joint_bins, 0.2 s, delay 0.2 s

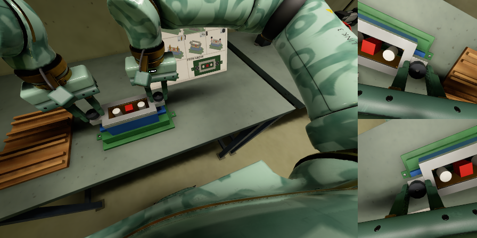R joints 112 23 -86 109 -118 116 55, 441 -53 122, 0 0 -100, 12 99 0, 31. L joints 117 38 -92 117 139 -111 -54, 441 135 123, 0 0 -100, -19 98 0, 31. Torso joints 228. Base. Camera 180 -24 397, 50 -18 -85, -35 -94 0

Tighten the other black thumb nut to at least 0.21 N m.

118 127 138 128 114 142 196 1 114 126 143 128 131 111 65 50 129 128 128 128
